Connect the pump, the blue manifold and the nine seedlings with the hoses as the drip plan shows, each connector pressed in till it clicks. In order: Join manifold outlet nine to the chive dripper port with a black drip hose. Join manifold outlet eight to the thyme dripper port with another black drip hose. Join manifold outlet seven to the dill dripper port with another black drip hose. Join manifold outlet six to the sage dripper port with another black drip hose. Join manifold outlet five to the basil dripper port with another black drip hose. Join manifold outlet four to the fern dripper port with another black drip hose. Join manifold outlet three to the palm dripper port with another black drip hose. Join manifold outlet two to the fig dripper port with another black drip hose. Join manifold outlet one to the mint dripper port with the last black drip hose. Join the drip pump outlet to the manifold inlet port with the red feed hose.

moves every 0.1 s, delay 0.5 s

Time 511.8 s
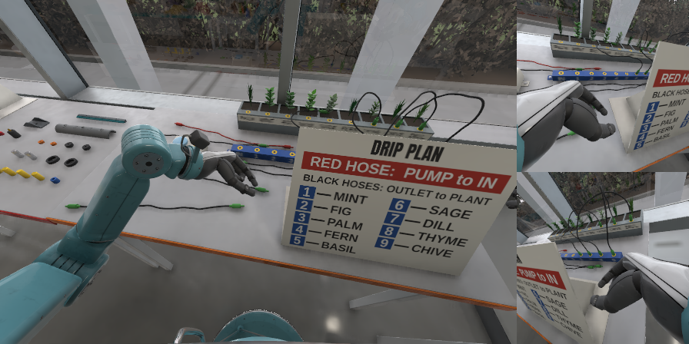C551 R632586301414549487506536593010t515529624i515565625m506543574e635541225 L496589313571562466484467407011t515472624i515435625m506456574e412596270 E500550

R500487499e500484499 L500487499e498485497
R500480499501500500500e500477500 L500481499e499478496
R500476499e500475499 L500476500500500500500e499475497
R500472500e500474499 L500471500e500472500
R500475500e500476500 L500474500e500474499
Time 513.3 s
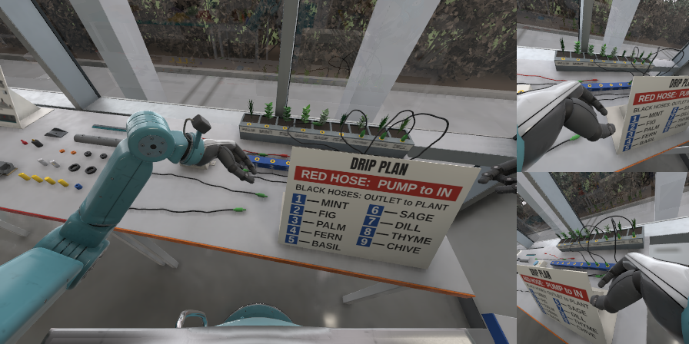C551 R632584310414549488507535593010t515529624i515565625m506543574e635540233 L496587321571562466484468407011t515472624i515435625m506456574e411593276 E500550

R500482501e499482501 L500483500e500479496
R500488500499500500500e499485501 L500488500e499482494
Le500490496
hold
L500500501
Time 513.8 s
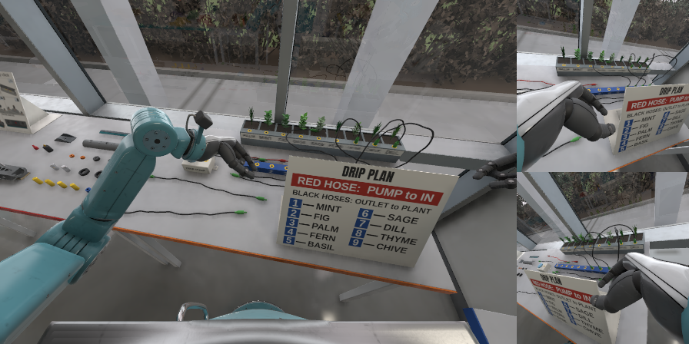C551 R632585313414549488507535593010t515529624i515565625m506543574e635541237 L496588324571562466484468407011t515472624i515435625m506456574e412592278 E500550

hold
hold
hold
B502501503
B512504514
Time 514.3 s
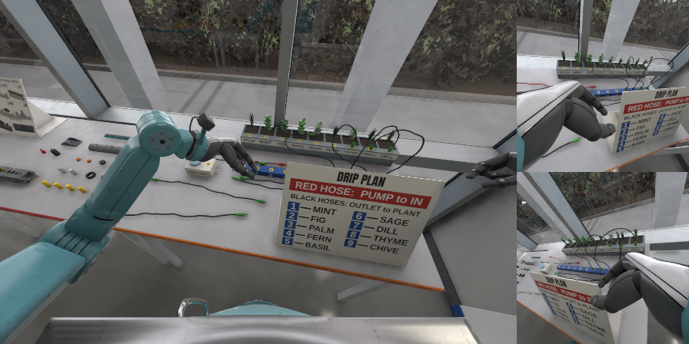C550 R632587315414549487507536593010t515529624i515565625m506543574e635542240 L496590326571562466484467407011t515472624i515435625m506456574e411592278 E500550

B525509531
B538514547
B546517557
B548518560
B545517556
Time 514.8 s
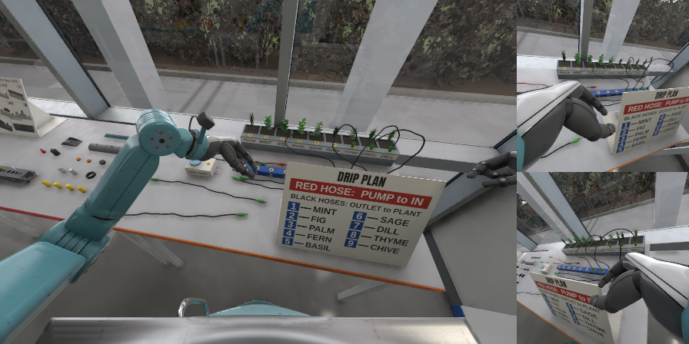C550 R632587315414549487507536593010t515529624i515565625m506543574e635542240 L496590326571562467484468407011t515472624i515435625m506456574e411592279 E500550

L500499498 B537514547
B525509532
B510504514
hold
L502498496500500500500
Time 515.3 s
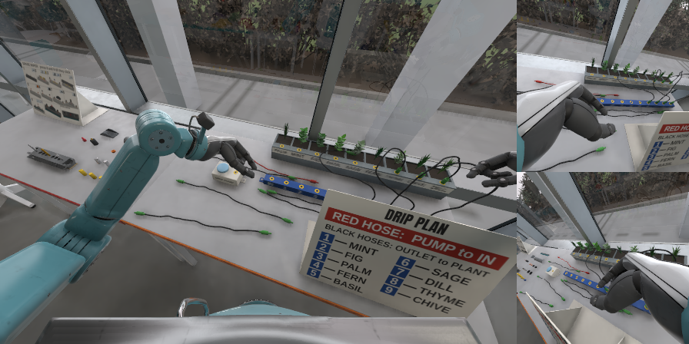C551 R632587315414549487506536593010t515529624i515565625m506543574e635542239 L496590326571562467485467407011t515472624i515435625m506456574e411592278 E500550

hold
hold
hold
hold
hold
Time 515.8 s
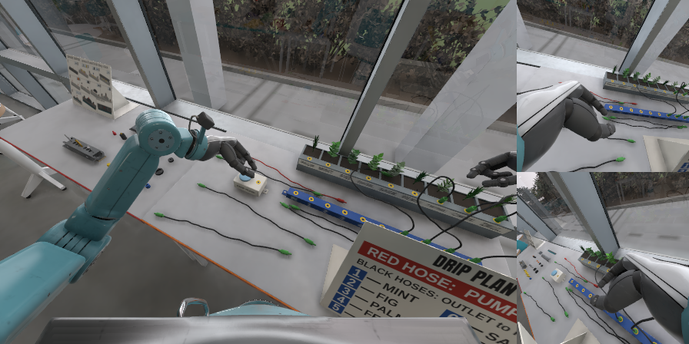C551 R632586315414549487506536593010t515529624i515565625m506543574e635542239 L496590326571562466484467407011t515472624i515435625m506456574e412592278 E500550

hold
R499509512502500498500 L489502507503500504500
R498518522504500495500 L477504513507500509500
R497525529504500492500 L468505519508499513500
R498527530504501489500 L465506523508499515500
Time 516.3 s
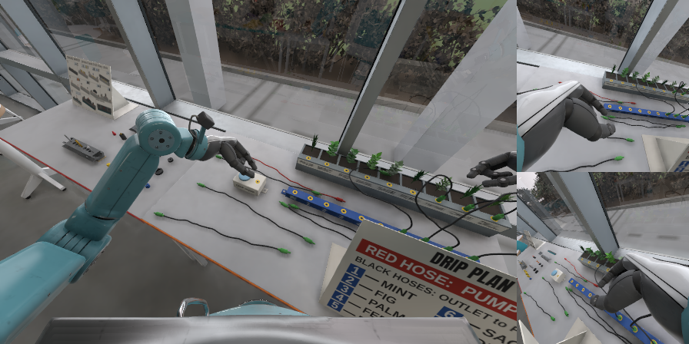C551 R632586315414549487507536593010t515529624i515565625m506543574e635542240 L496590326571562466484467407011t515472624i515435625m506456574e412592278 E500550

R498527529503503487500 L464505526507499516500
R499527527502503486500 L465504526507499517500
R499526525502503486500 L466504526506499517500
R499524524501504486500 L466504526506499518500
R498522523500504485500 L467503525505499518500
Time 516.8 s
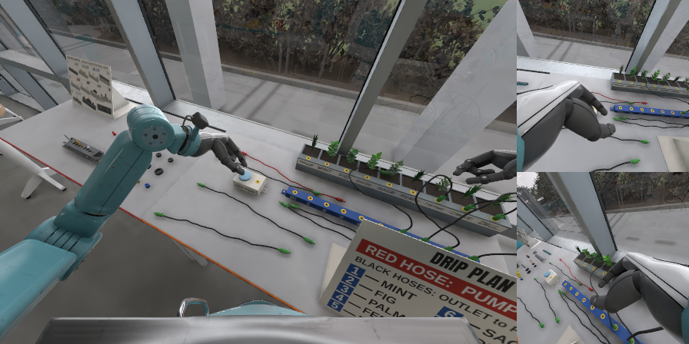C551 R631593323417555489509531595010t515529624i515565625m506543574e634546246 L488591331564572472488473404011t515472624i515435625m506456574e407589279 E500550

R498520522500504485500 L468502524504500518500
R498519520500504484500 L469502522504500518500
R497517520499504484500 L471502521504500518500
R496515519498504484500 L472502520504500518500
R496514518498504484500 L472501519504500518500
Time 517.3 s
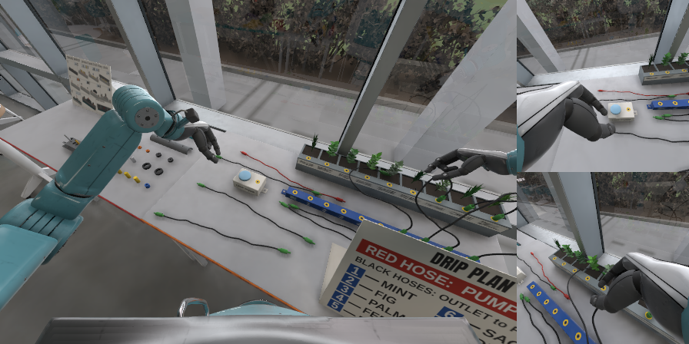C551 R631608337432573495520525595010t515529624i515565625m506543574e631550253 L468595346539590482496482402011t515472624i515435625m506456574e402580283 E500550

R496512517498504483500e494496515 L473501517503500518500
R496510517498504483500e492494517 L474501516502500518500
R495508517498503483500 L475500515502501518500
R495508515497504483500 L475500514503501518500
R495507514496504483500 L476500513502501518500
